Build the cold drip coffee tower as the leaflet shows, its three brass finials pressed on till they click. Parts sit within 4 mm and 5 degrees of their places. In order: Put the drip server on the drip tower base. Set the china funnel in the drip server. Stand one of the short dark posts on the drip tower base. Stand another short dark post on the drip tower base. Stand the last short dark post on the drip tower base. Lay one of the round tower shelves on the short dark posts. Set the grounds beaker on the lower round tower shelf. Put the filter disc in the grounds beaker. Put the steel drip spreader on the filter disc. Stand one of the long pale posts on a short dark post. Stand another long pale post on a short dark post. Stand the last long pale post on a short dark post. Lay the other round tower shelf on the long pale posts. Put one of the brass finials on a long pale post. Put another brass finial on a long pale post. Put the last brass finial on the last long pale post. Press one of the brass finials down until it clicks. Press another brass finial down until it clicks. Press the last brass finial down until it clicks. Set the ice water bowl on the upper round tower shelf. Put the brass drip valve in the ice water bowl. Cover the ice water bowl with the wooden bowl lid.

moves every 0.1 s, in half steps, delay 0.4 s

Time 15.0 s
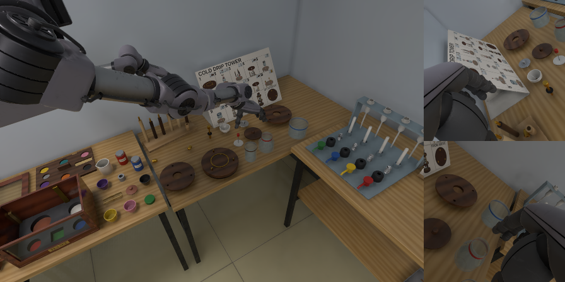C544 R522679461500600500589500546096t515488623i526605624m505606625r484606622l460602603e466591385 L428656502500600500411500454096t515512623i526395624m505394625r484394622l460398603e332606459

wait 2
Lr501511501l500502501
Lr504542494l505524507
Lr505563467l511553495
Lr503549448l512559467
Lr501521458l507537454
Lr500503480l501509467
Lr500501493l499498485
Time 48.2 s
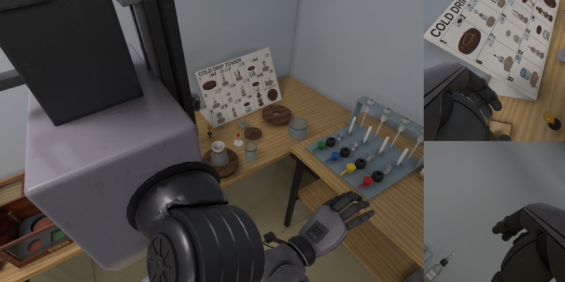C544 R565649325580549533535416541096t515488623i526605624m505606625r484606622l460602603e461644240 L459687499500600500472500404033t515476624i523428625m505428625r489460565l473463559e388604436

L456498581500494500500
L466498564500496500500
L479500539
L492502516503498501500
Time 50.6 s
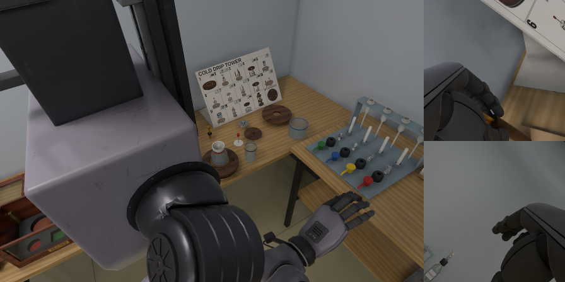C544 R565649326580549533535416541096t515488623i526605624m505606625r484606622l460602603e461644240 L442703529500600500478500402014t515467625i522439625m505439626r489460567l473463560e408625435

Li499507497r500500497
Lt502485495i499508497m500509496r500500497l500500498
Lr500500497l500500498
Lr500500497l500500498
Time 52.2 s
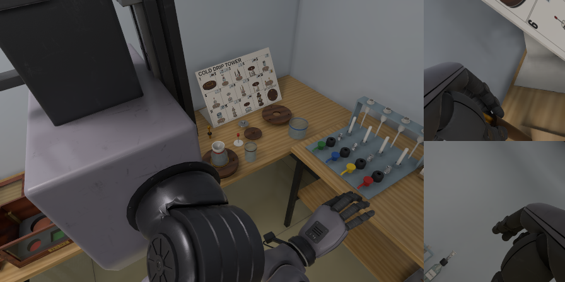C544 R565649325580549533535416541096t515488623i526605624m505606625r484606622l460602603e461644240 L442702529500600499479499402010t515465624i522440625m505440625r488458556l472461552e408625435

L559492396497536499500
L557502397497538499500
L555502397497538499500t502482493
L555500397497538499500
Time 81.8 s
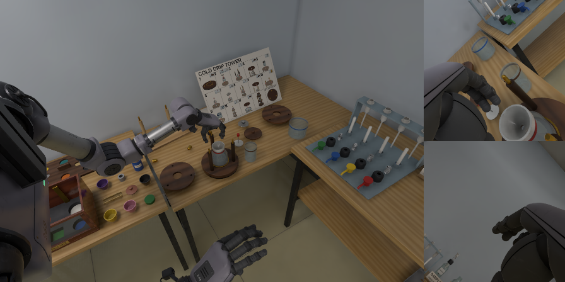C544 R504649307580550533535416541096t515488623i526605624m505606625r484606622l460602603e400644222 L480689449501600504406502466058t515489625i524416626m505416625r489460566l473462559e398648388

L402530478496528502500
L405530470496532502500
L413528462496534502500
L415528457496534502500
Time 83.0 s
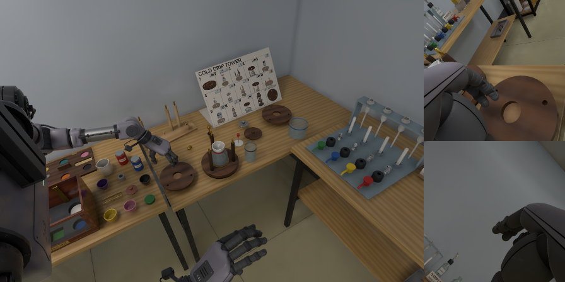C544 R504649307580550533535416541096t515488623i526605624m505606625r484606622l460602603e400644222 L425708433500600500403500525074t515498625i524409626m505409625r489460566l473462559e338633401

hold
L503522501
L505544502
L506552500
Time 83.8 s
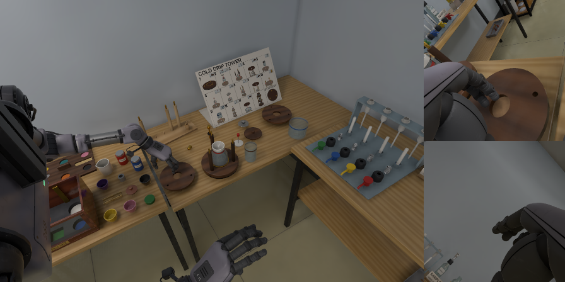C544 R504649307580549533535416541096t515488623i526605624m505606625r484606622l460602603e400644222 L426717433500600500404500526074t515498625i524409626m505409625r489460566l473462559e342638398

L500506500
hold
Lm500502500
Lt500496500i500504500m500506500
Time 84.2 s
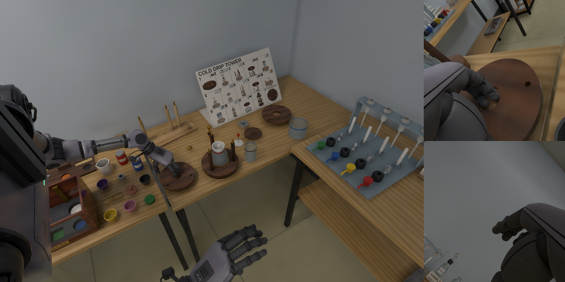C544 R504649307580549533535416541096t515488623i526605624m505606625r484606622l460602603e400644222 L426724433500600500404500526074t515498625i524409626m505409625r489460566l473462559e346642394

Lt500492500i499507500m500509500
Lt500490500i499510500m500511500
Lt500490500i499510500m500511500
Lt500501500i500499500m500501500
Lt501485499i500504500m500505499r500500499l500500499
Lt502469495i499512498m500512497r500500497l500500497
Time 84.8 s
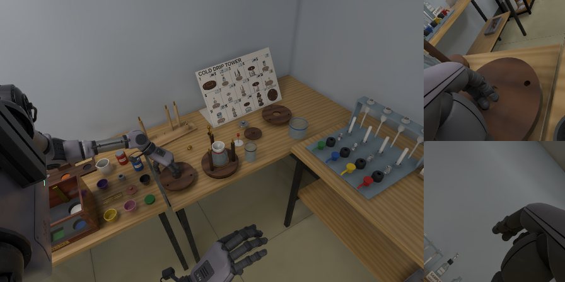C544 R504649307580549533535416541096t515488623i526605624m505606625r484606622l460602603e400644222 L426724433500600500404500526066t515494625i524413626m505414625r489460566l473462559e347642394

Lt503459490i499519497m500519495
Lt503461491r500500497l500500498
Lt504459489i498522496m500523493r500500497l500500498
Ll500500498
Lm500523494r500500497l500500498
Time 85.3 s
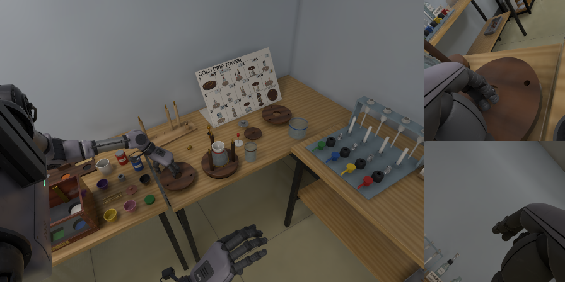C544 R504649307580549533535416541096t515488623i526605624m505606625r484606622l460602603e400644222 L426724433500600500404500526057t515490625i524417626m505418625r489460565l473462558e347642394

L500496500
L504470498r500499497l500499498
L507440497
L515418494
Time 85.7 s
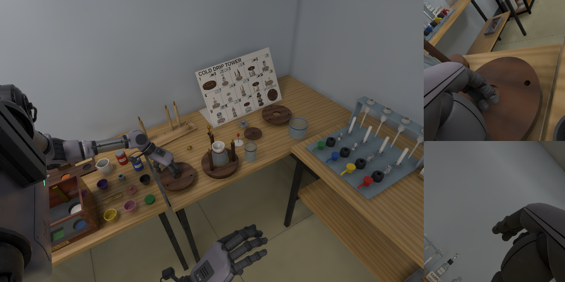C544 R504649307580549533535416541096t515488623i526605624m505606625r484606622l460602603e400644222 L426724433500600500404500526056t514489625i524418625m505418625r489460560l473462555e347642394

L522406491r500499499l500499499
L528404489
L530404488
L530408488t505459489r500499499l500499499
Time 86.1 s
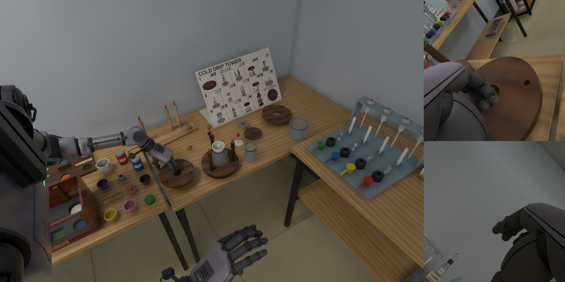C544 R504649307580549533535416541096t515488623i526605624m505606625r484606622l460602603e400644222 L427716432500600500404500526056t514489625i524419625m505418625r488459557l473461552e344640396

L527412487
L521426489
L517444493
L509470496
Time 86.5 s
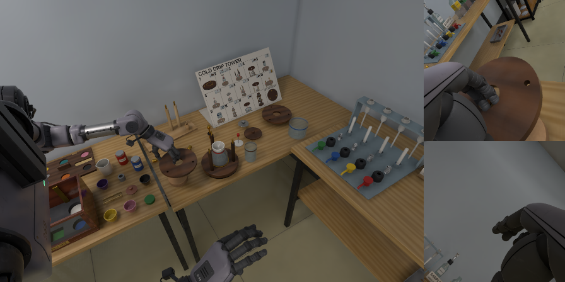C544 R504649307580549533535416541096t515488623i526605624m505606625r484606622l460602603e400644222 L432695430500600500404500526056t514489625i524419625m505418625r488458556l472460552e338633403

L504492498
hold
hold
hold
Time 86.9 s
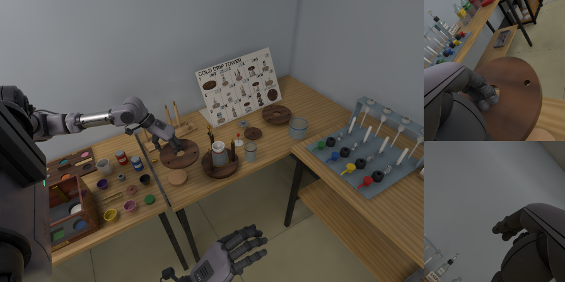C544 R504649307580549533535416541096t515488623i526605624m505606625r484606622l460602603e400644222 L437681428500600500404500526056t514489625i524419625m505418625r488457556l472460551e337626410

hold
B504501500
B515504500
B529509500
B542514500
B551517500
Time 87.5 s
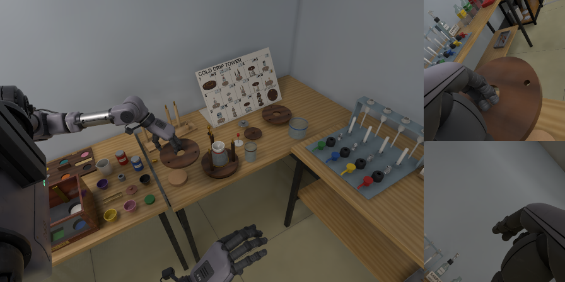C544 R504649307580549533535416541096t515488623i526605624m505606625r484606622l460602603e400644222 L437681428500600500404500526056t514489625i524419625m505418625r488457556l472460551e337625410

B555518500
B552517500
B545515500
B533511500
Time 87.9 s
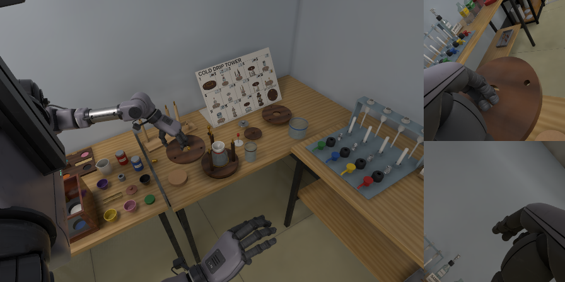C544 R512649315580549533535416541096t515488623i526605624m505606625r484606622l460602603e408644230 L445681435500600500404500526056t514489625i524419625m505418625r488457556l472460551e345625418

B519506500
hold
hold
L497500497500498500500
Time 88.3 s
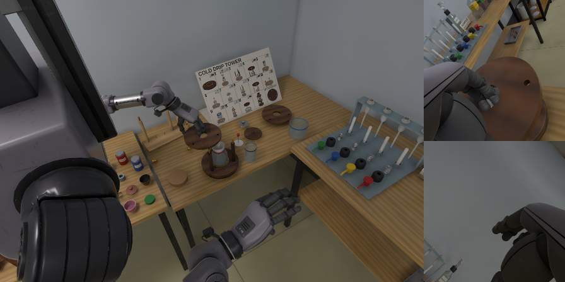C544 R529648332580549533535416541096t515488623i526605624m505606625r484606622l460602603e424644247 L462681453500600500404500526056t514489625i524419625m505418625r488457556l472460551e362625435

hold
hold
hold
hold
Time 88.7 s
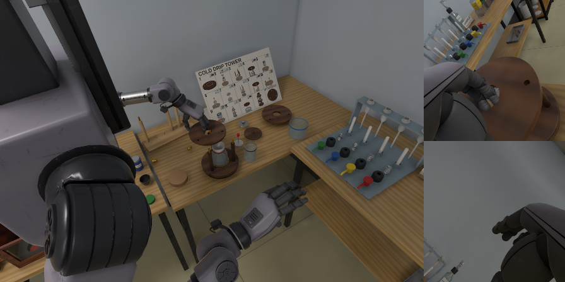C544 R532649335580550533535416541096t515488623i526605624m505606625r484606622l460602603e428644250 L464681456500600500404500526056t514489625i524419625m505418625r488457556l472460551e365625439

L524504490
L547506478
L556508473
L544506480
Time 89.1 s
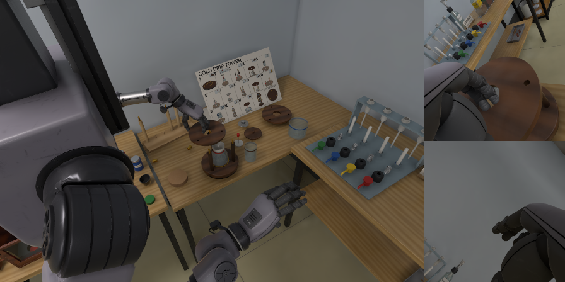C544 R531649335580549533535416541096t515488623i526605624m505606625r484606622l460602603e427644250 L464681456500600500403500526056t514489625i524419625m505418625r488457556l472460551e365625439

L524502490
hold
L500500500
hold
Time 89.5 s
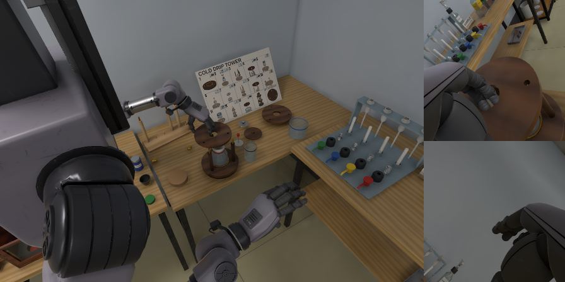C544 R532649335580549533535416541096t515488623i526605624m505606625r484606622l460602603e427644250 L472682452500600500403500526056t514489625i524419625m505418625r488457556l472460551e375638430

hold
hold
hold
L499500498
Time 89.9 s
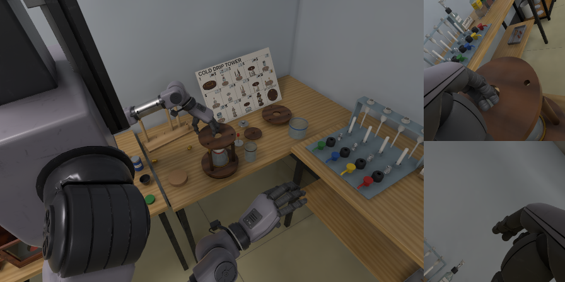C544 R532649335580549533535416541096t515488623i526605624m505606625r484606622l460602603e427644250 L475683451500600500403500526056t514489625i524419625m505418625r488457556l472460551e379642426

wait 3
L501512502501500497500
L502526504
L501530502
L501520502
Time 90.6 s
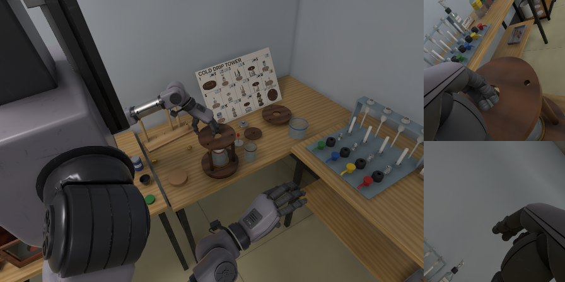C544 R532649335580549533535416541096t515488623i526605624m505606625r484606622l460602603e427644250 L475683451500600500403500526056t514489625i524419625m505418625r488457556l472460551e379642426

L501510502
L500502500
hold
hold
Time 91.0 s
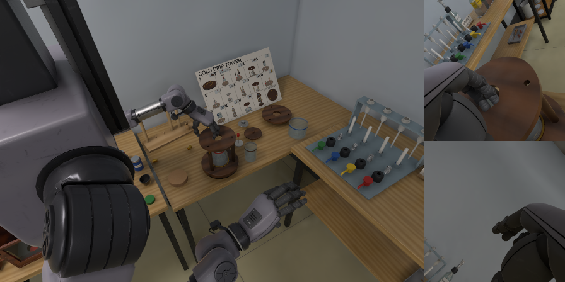C544 R532649335580549533535416541096t515488623i526605624m505606625r484606622l460602603e427644250 L475687451501600500403501526056t514489625i524419625m505418625r488457556l472460551e380644424

L500508500
L500518500
L500522500
L500522500t504468493i499516498m500517495
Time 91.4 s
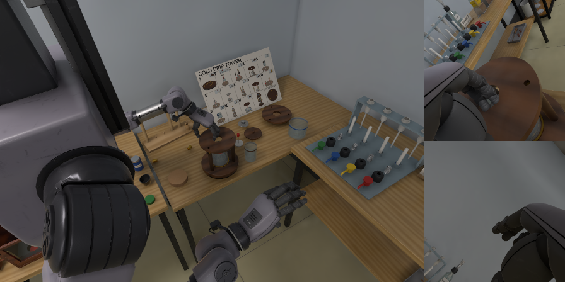C544 R532649335580549533535416541096t515488623i526605624m505606625r484606622l460602603e427644250 L475689451501600501403500526056t514489625i524419625m505418625r488457556l472460551e380644423

Lt501489499i500505500m500506499
L500504500t499500500i500499500m500499500
Lt499500500
Lt500499500i500499500m500499500
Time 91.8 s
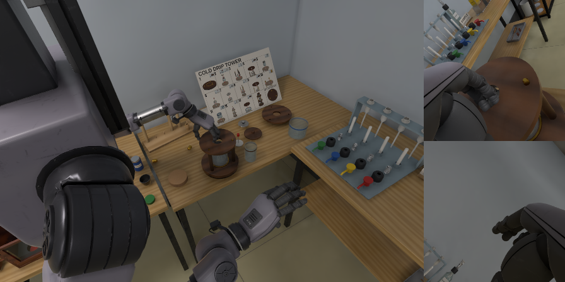C544 R532649335580549533535416541096t515488623i526605624m505606625r484606622l460602603e427644250 L475692451501600501403500526056t514489625i524419625m505418625r488457556l472460551e381645422

Lt501500500m500499500
Lt501502500i500497500m500497500
Lt501506500i501493500m500493500r500501503l500501502
Lt500506500i501491500m500491500r500502506l500501504
Lt500503500i500495500m500495500r500503507l500501504
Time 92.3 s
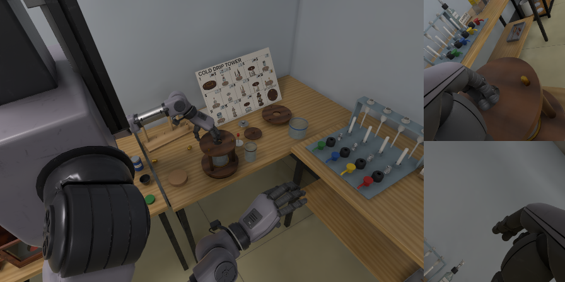C544 R532649335580549533535416541096t515488623i526605624m505606625r484606622l460602603e427644250 L475693451501600501403501526060t514492624i524417625m505417625r488457556l472460551e381646421

L502496499t500499500i500501500m500500499r500501506l500501505
L506472500m500503500r500500504l500501504
L520448501500502500500t500502500i500499500m500499500l500501504
L551452503500504500500
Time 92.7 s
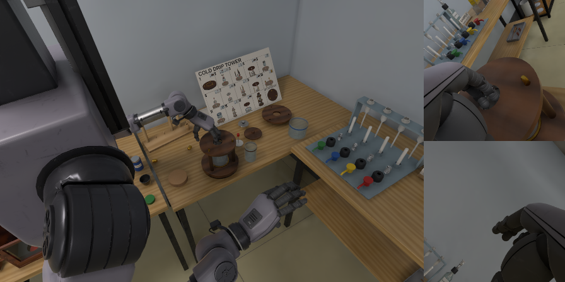C544 R532649335580549533535416541096t515488623i526605624m505606625r484606622l460602603e427644250 L475693451501600501403501526072t515497624i524410626m505410625r488459559l472461553e381646421

L584474504500506500500t500502500r500500501
L602490501500508500500
L600496502500508500500
L597498503501508502500
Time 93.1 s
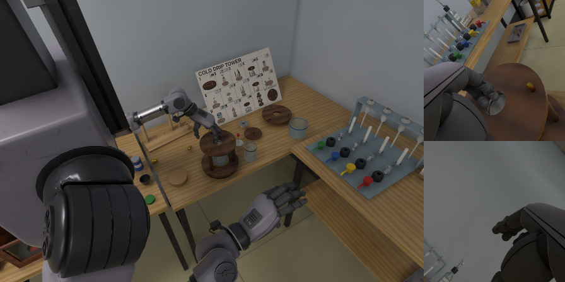C544 R531649335580549533535416541096t515488623i526605624m505606625r484606622l460602603e427644250 L477688451501600501403501526072t515497624i524410626m505410625r489460565l473462558e382645423

L598500503501508502500
L602502501500508500500
L596510502500506500500
L577536503500506500500
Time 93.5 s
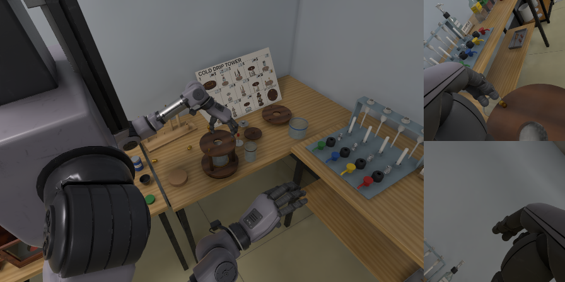C544 R532649335580549533535416541096t515488623i526605624m505606625r484606622l460602603e427644250 L496684452501600500405501531076t515499624i525408626m505408625r489460566l473462560e408650418

L551562503
L524568501
L504556500502500499500
L497534499
